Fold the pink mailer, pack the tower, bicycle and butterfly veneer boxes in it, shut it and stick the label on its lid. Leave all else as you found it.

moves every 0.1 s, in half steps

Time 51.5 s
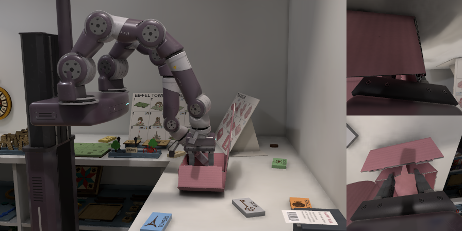C508 R523594559504598517402501518053e485478552 L537603617567574501517482597033e492492620

L500520506
L502518507502498499500
hold
hold
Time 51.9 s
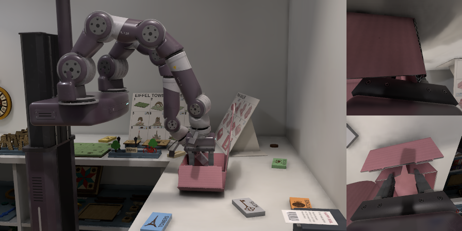C508 R523594559505598517402501518053e485478552 L537604617566575503517482597033e492492619

hold
hold
L503514505499500496467
hold
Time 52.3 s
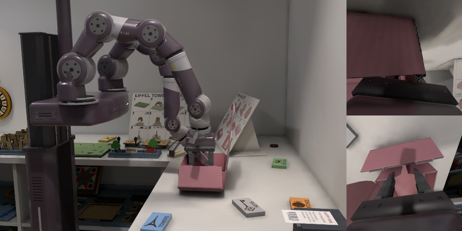C508 R523594559504598517402501518053e485478552 L537604617565576503516482597025e492492619

hold
hold
hold
hold
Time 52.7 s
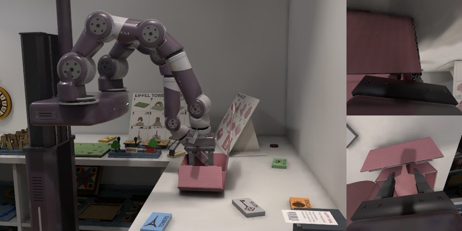C508 R523594560504598517402501518053e485478552 L537604618565576501517485597017e492492621

L502516501
hold
L502516501508500492509
hold
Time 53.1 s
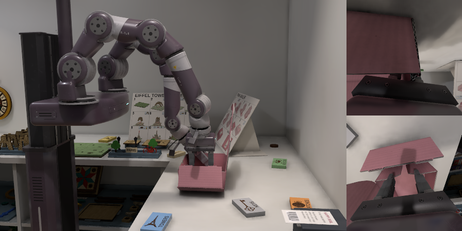C508 R523594560504598517402501518053e485478552 L537604618565576500518484597018e492492621

hold
L502518501505498495509
hold
hold
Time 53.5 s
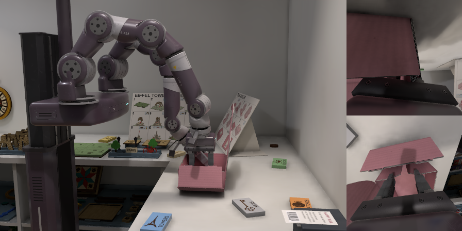C508 R523594560504598517402501518053e485478552 L537604618565576501518483597020e492492620

L502518501503498495510
L502516501503498495508
L502516501
hold
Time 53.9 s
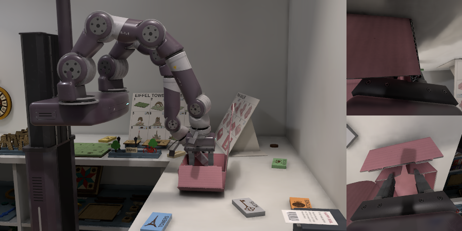C508 R523594560504598517402501518053e485478552 L537604618565576502518482597028e492492620

L502518499
L502520499
L502522501
hold
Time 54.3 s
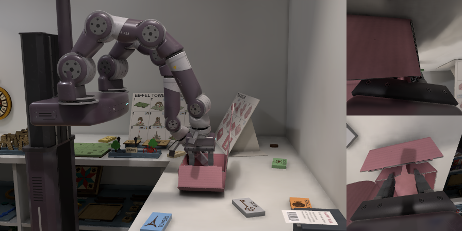C508 R523594560504598517402501518052e485478552 L537605618564576502519482597028e492492620

hold
hold
hold
hold
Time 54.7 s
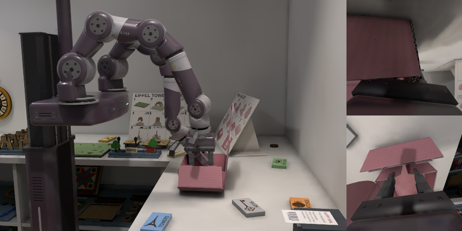C508 R523594560504598517402501518052e485478552 L537605618564577502519482597028e492492620

hold
hold
L504508501501496490505
L504502501
L504506499500498492500
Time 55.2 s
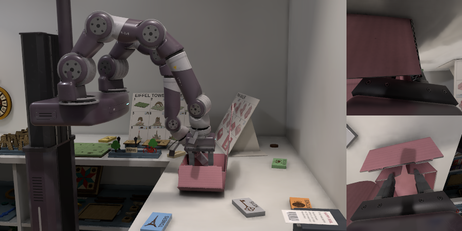C508 R523594560504598517402501518052e485478552 L537604618565576502518482597033e492492620

L502512499
hold
hold
L502512501502498494467
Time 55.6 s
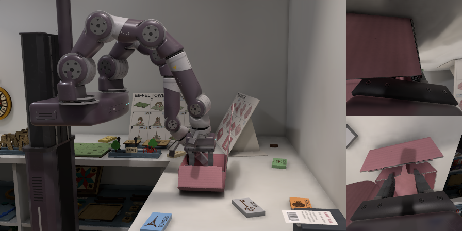C508 R523594560504598517402501518052e485478552 L537604618565576502518482597033e492492620

hold
hold
hold
hold
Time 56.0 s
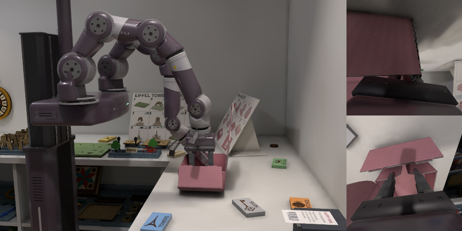C508 R523594560504598517402501518052e485478552 L537604618565576501517484597018e492492621

hold
hold
hold
L502516501508500492509
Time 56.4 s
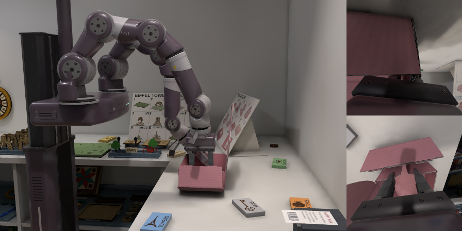C508 R523594560504598517402501518052e485478552 L537604618565576500517485597017e492492621

hold
L502516501506500493509
hold
L502518501503498495500
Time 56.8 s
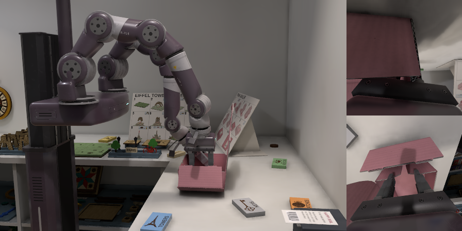C508 R523594560504598517402501518052e485478552 L537604618565576501518483597019e492492620

L502518501503498495510
L502518501503498495508
hold
hold
L502518499
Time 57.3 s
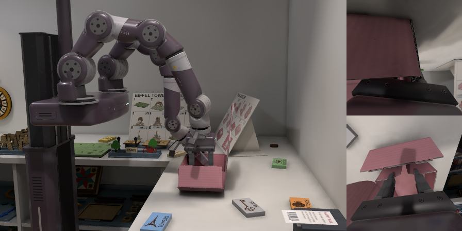C508 R523594560504598517402501518052e485478552 L537605618565576502518483597027e492492620

L502520499
L502522499
hold
hold
L504520501
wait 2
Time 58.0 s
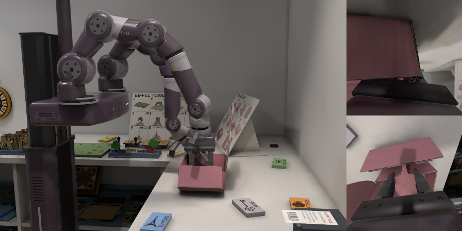C508 R523594560504598517402501518052e485478552 L537605618564577502518482597027e493492620

L504508501501498490496
L504500501501498490472
L504498501
hold
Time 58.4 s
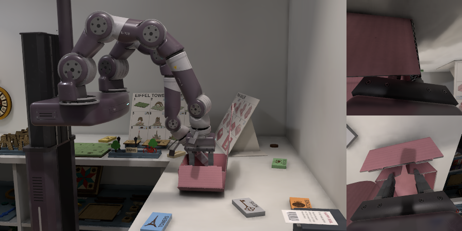C508 R523594560504598517402501518052e485478552 L537604618564577501517485597018e492492621

hold
hold
hold
L504502501509500490507
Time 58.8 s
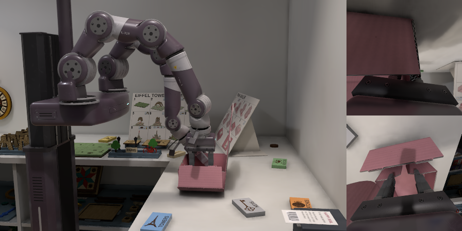C508 R523594560504598517402501518052e485478552 L537604618564577500517486597017e492491621

L504506501
L504510501506500491507
L504516499
L504520499504498491507
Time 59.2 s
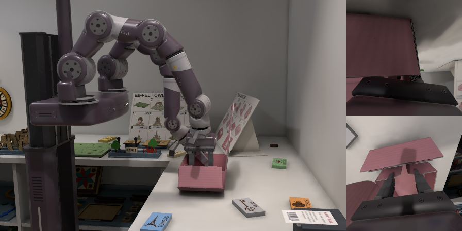C508 R523594560504598517402501518052e485478552 L537605618565576501518484597019e492492621

L504522501
L504524501
hold
hold
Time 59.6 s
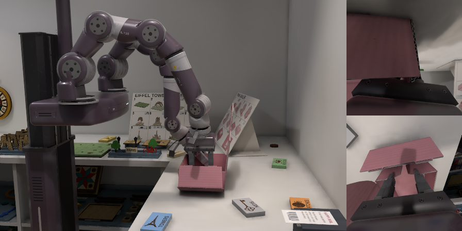C508 R523594560504598517402501518052e485478552 L537605618565576501518484597019e492492621

hold
L504524501506498493510
L504524501506498493507
hold
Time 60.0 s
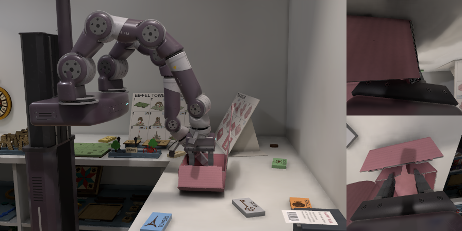C508 R523594560504598517402501518052e485478552 L537605618564577502518483597026e493493620

L504520499
hold
L504522499
L504526499
L504528499
hold
R504502499500500500500 L504502499500500500500
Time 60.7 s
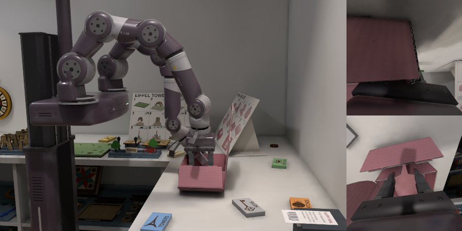C508 R523594560504598517402501518052e485478552 L537606618563577502519482597026e493493620

hold
hold
hold
hold
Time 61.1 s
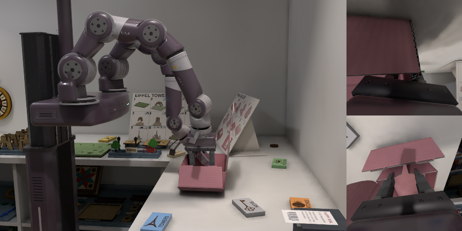C508 R524594559505598517402502518054e485477552 L537605618562579501520483597026e493491621

R498510499 L504504501502496486500
R498516499 L503502503503494482474
L501504502502496486500
hold
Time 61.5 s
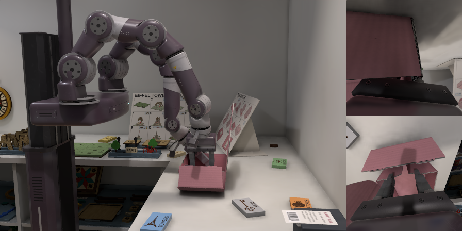C508 R524594559505598517402502518054e485478552 L538604618566575502517483597019e492492620

hold
L499510502
L499514502
L499520502
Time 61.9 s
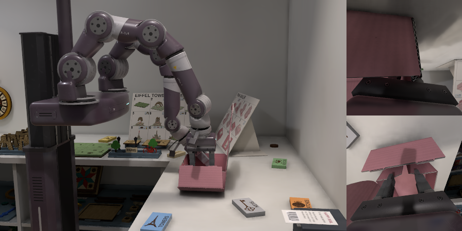C508 R524594559505598517402502518054e485478552 L538604618566575501517485597018e492492621

L499524504513498491500
L499528504517498492500
L499530504521498491500
L498532506523498490500
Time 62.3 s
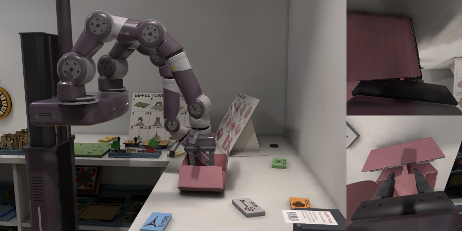C508 R524594559506598517402503518054e485478552 L538604618567574502518481597020e492493620

R504502499500500500500 L504502499499500502500
hold
hold
hold
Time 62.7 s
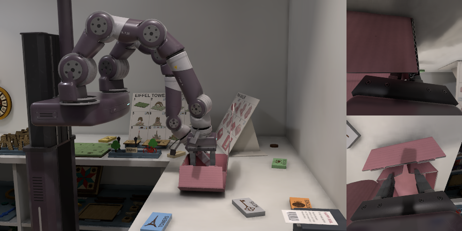C508 R525594559505598517402502518054e485478552 L538604618564577498519486597017e493491622

hold
L499502504520496487500
L496504507527494482500
L498506508529494483500
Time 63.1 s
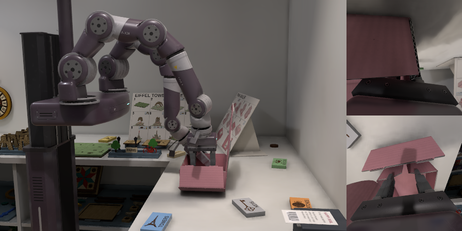C508 R525594559506598517402502518055e485478552 L537604618567575504518479596020e492492619

L500508506529496485500
L500512506528496487500
L500514506528494489500
L500514506528494489500
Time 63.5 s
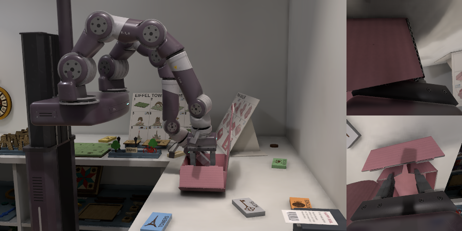C508 R525594559506598517402503518054e485478552 L538604618568572512517469594026e491494615

L500514506526496488500
hold
hold
L499514504517496492500
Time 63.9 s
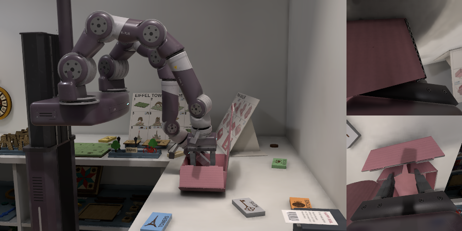C508 R525594559506598517402503518054e485478552 L538604619569571514516466592028e491494614

hold
hold
L499518504512496493509
L501522504508496492500
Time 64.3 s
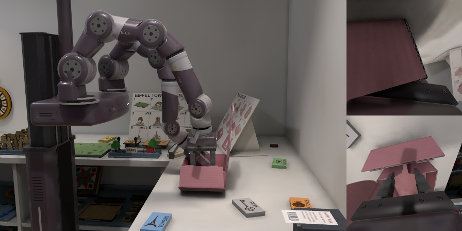C508 R525594559506598517402503518054e485478552 L538604619569570516516464592031e491495613

L501524502502498492509
R498504499 L499526502497498495500
L499526502493498496509
L500526500489500495500
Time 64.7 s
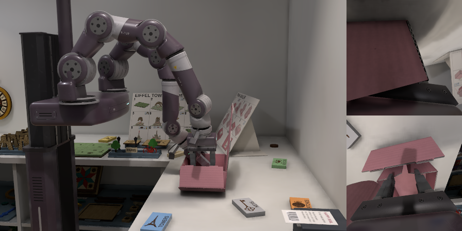C508 R525594559506598517402503518054e485478552 L537605618568572514515467593032e491495614

L502524501487500493500
L501522502487500493500
L503522505489500493500
L503522505492502492500
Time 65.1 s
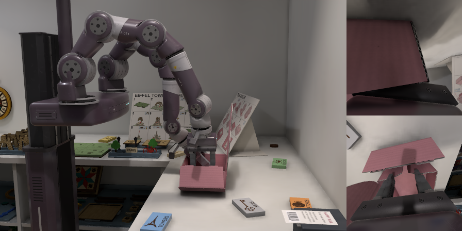C508 R525594559506598517402503518054e485478552 L537605618567574509515475596032e492494616

hold
hold
hold
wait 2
R494460500501500502500 L501508502
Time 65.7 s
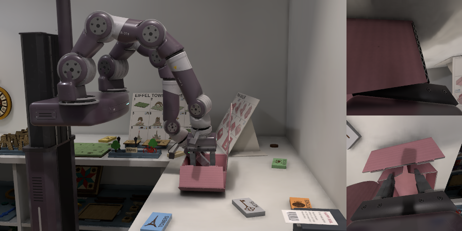C508 R525594559506598517402503518054e485478552 L537605618567574508515476596032e492494617

R488422497501504504540 L501498498498502491490
R492424492502526507500 L502496501
R494448490504548509500 L500500506500502494490
R499472487506558508500 L502506507
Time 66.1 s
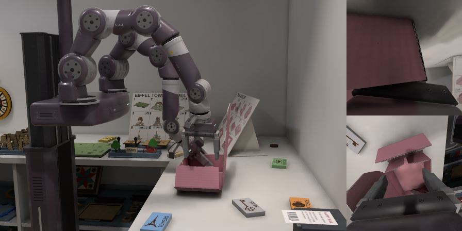C508 R523581558504598518405499531094e480467551 L537604617568573506516477596025e491494617

R503490488506560508500 L501512504
R503496488506560508500 L501512504
R505496489504560507500
R505496489504560507500
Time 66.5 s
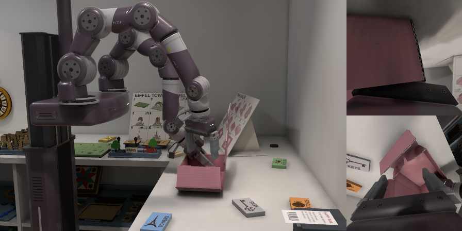C508 R524578554508598519433491574094e479465549 L537604618568573506516477596024e491494618

R503498488506560508500
R505496489507560506500
R505496489505560505500
R505496489504560507500
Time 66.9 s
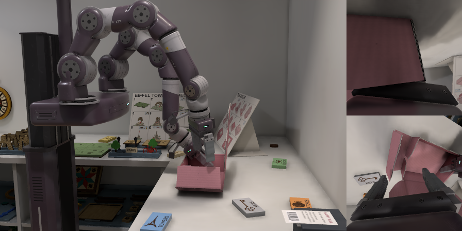C508 R525577552513597519474485595094e479463547 L537604618568573506516477596024e491494618

R505500489506558508500
R504516486505548505500
R502532486503538505500
R500528492501522502500
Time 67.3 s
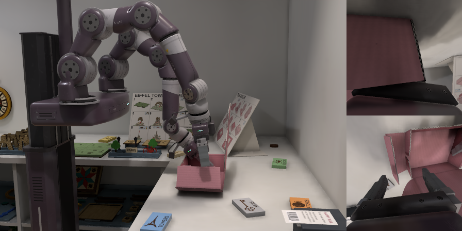C508 R525581549515597517512481597094e481465546 L537604618568573506516477596024e491494618

R501514496500510500500
R500504500500504500500
hold
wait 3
R501500502
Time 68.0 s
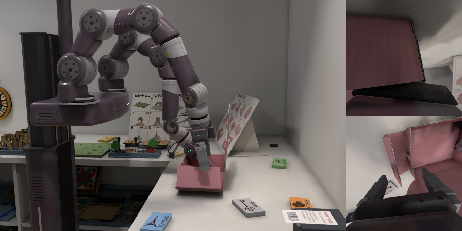C508 R525583548515597517517481597094e482467545 L537604618568573506516477596024e491494618

hold
R501500502
hold
hold
R499542504500502500500
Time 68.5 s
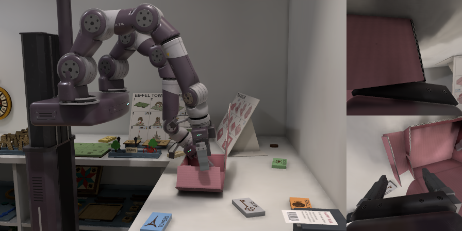C508 R526583548515597517517481597094e482467546 L537604618568573506516477596024e491494618

R498584506
R500598500500502500500
R499590496
R498560499502502499500
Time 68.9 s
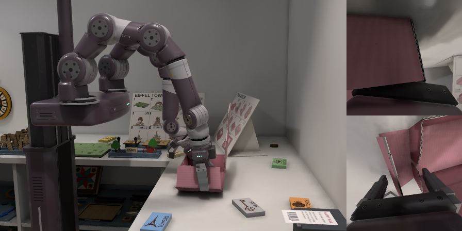C508 R526602548515597517518481596094e487483545 L537604618568573506516477596024e491494618

R500524506503502497500
R503502519505500497500
R506488533511500497500
R504462532528500495500
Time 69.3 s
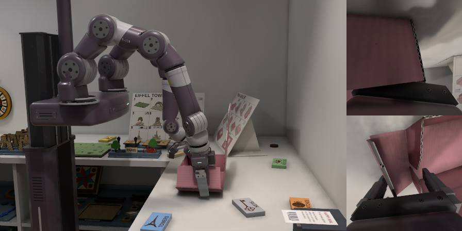C508 R526605551516597520518477596094e486486545 L537604618568573506516477596024e491494618

R504438524541500492500
R505442520539500492500
R507460522530498495500
R506472524521498497500
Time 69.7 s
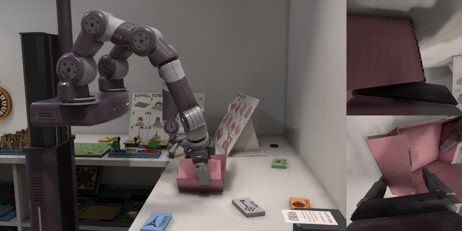C508 R527593557521586546516451585094e481484540 L537604618568573506516477596024e491494618

R505476522519500497500
R502476523519500497500
R504478524518500496500
R506480526518500496500
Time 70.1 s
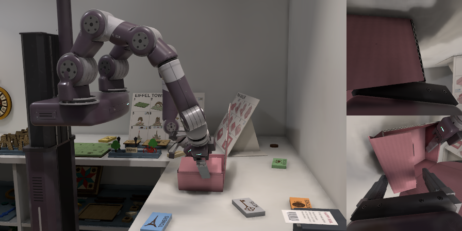C508 R528588562523579557515439578094e480484539 L537604618568573506516477596024e491494618

R504486526515500498500
R501500511509500498500
R499514496502500499477
R498522491491500502500
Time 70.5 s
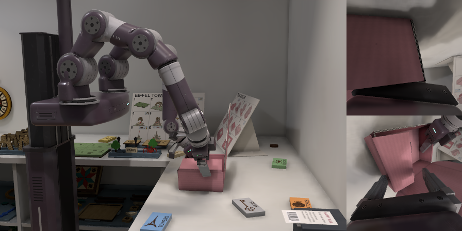C508 R528588564525574562514434574083e480486539 L537604618568573506516477596024e491494618

R497524495480500505477
R499524502469500506500
R499524504461500508494
R499524504452500510500
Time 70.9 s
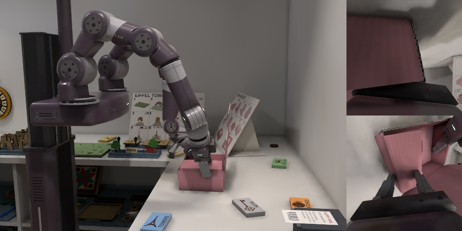C508 R528593563521587545516452586054e482483544 L537604618568573506516477596024e491494618

R499524504448502509496
R500520500452502508500
R499518498461500508500
R499516496465500507494
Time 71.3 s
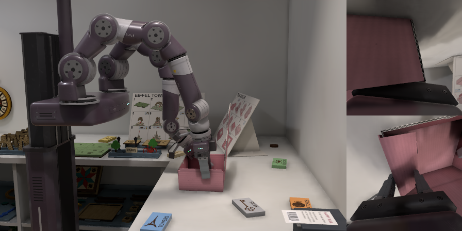C508 R528598563514598513519485597050e489478556 L537604618568573506516477596024e491494617

R500518494470500505500
R500520494477500502490
R500520492489500495500
R500524494504500486490
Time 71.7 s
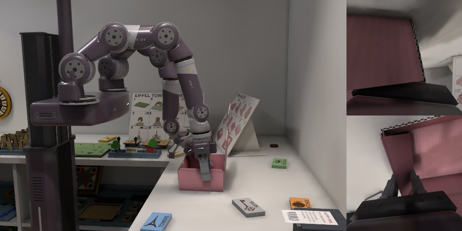C508 R528602561513599497518500598035e494480562 L537604618568573506516477596024e491494618

R502518492508502484500
R501514496504502485500
R501512496500500485500
R500510494500500485500
